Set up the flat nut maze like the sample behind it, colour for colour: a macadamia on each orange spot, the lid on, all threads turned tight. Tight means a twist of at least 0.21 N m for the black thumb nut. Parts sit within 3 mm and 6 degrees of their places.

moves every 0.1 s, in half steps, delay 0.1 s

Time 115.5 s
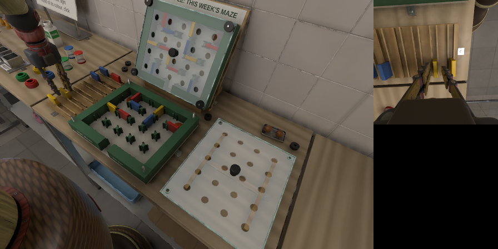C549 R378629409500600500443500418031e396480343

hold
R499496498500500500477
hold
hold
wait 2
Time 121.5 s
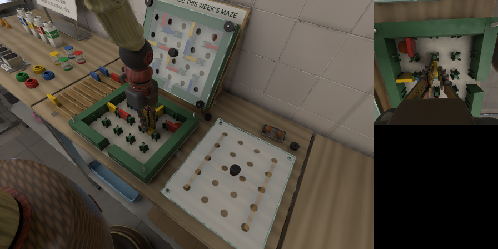C549 R474628361500600500444500417016e450467319

hold
hold
hold
R501494497
R499476498
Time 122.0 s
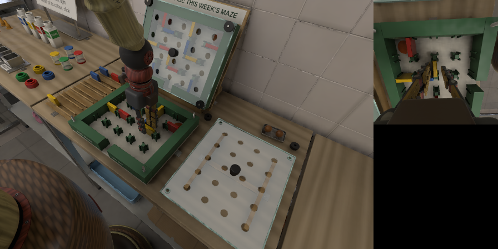C549 R474628361500600500444500417032e450467319

R494458500
R471450508
R442454516
R413466530
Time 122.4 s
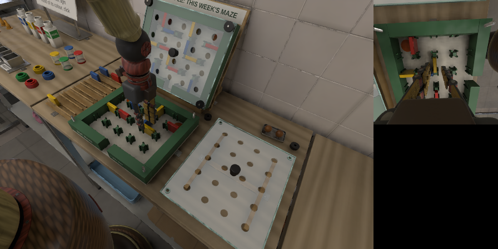C549 R471621362500600500444500417032e447462316

R392480538
R383490541
R381494542
R381498542
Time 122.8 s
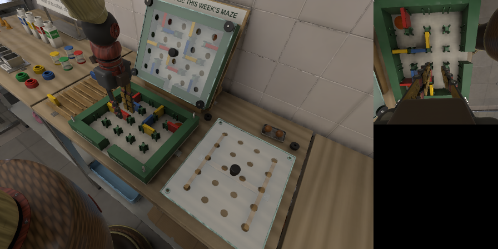C549 R450616370501600500444500417032e434459317

R382498539501500502500
R382498539
R380498540
R381498542
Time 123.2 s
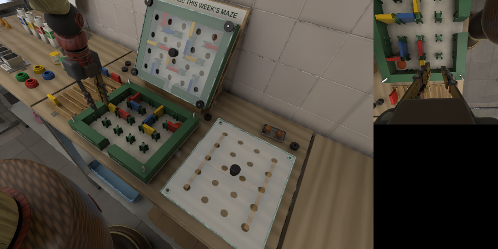C549 R425616379501600500444500417032e422460322

R381498542
R381498542
R380498540
R384500538
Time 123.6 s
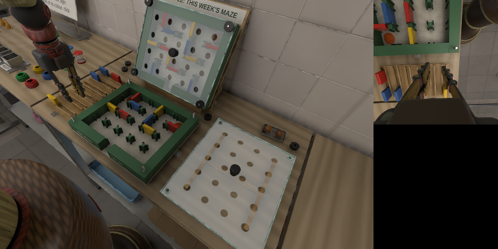C549 R400616388501600500444500417031e409463327

R391502538
R408506532
R426512524501502502500
R452518515
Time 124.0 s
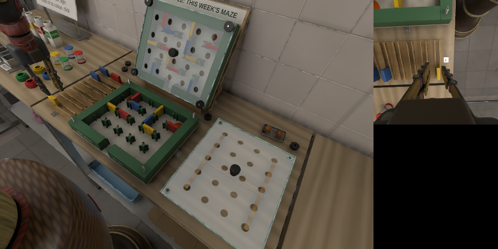C549 R377617396501600500444500417032e397468332

R475520509501500502500
R492512503
hold
hold
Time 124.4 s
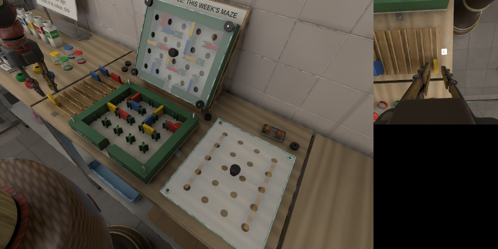C549 R370622398501600499444500417032e393473335

hold
hold
R501508496
R501520496
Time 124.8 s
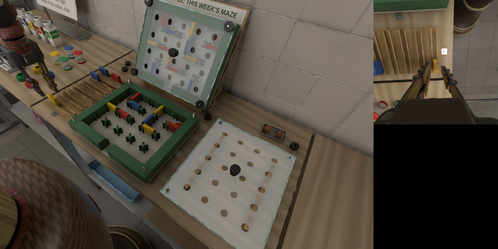C549 R370621398500600500444500417032e393472335

R501526496
R501524496
R501518496
R501510496
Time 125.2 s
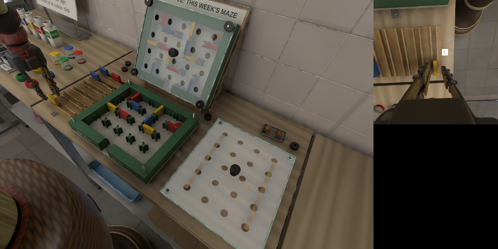C549 R370627398500600499444500417032e392476337

hold
hold
hold
R499498498500500500476
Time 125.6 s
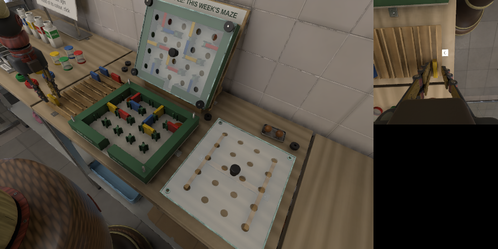C549 R371628398500600500444500417032e392477338

hold
hold
R501496497
hold
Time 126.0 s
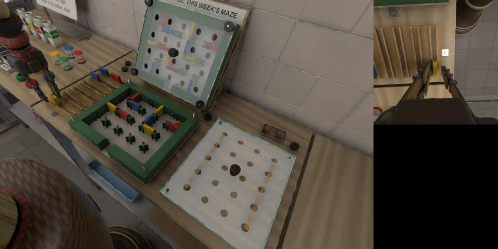C549 R370629398500600500444500417031e392477338

hold
hold
hold
hold
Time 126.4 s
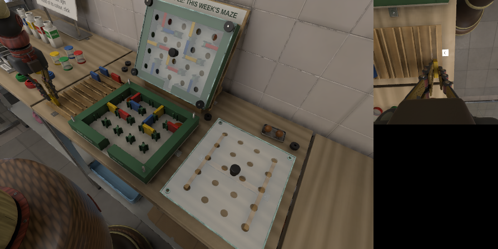C549 R371629398500600500444500417012e392477338

hold
R501484496
R501462496500500500505
R505440496
R516428492
